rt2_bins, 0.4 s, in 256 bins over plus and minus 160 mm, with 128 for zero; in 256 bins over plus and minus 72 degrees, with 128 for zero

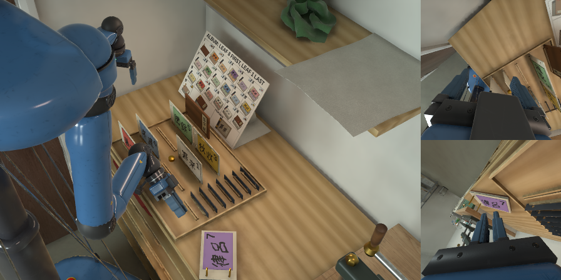R 237 -338 910, -21 -76 -61, 83 19 -52, 14. L 596 125 1025, 0 0 -100, 26 -96 0, 94. Base. Camera -505 -810 2136, 62 31 -72, 46 -89 1

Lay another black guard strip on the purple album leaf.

0 160 132 129 149 108 94 218 128 128 128 128 128 128 0 128 128 128
